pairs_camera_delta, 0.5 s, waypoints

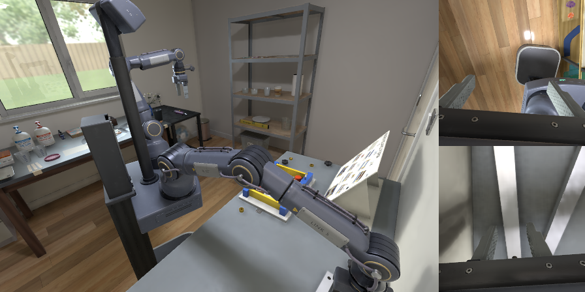R 335 423 498, 6 89 44, -86 -17 47, 43. L -224 -312 1202, 6 89 44, 52 35 -78, 110. Base. Camera 653, -6 -89 -44

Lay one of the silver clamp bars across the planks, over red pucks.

R: position x=+2 y=+17 z=+9 rotation rx=-0.1 ry=+0.0 rz=+0.0 grip=-40 | L: rotation rx=+0.0 ry=+0.0 rz=-0.1 | base forward=+0 left=+0 turn_left=+0.0
